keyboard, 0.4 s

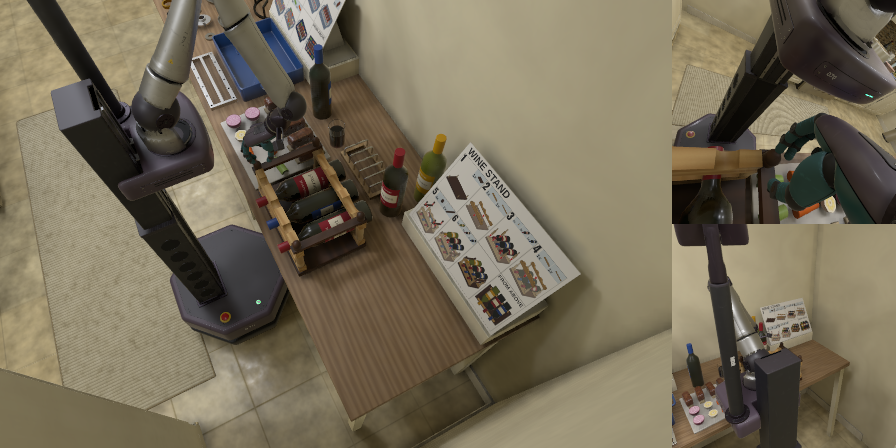R -245 1051 813, -1 100 0, -100 -1 6, 32, tips 15 23 124, 23 70 125, 6 70 125, -10 40 66, -22 39 59. Base. Camera 1255, -2 87 49, 100 2 0

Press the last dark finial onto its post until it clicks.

> d1 r13 x1 index 1 -1 0
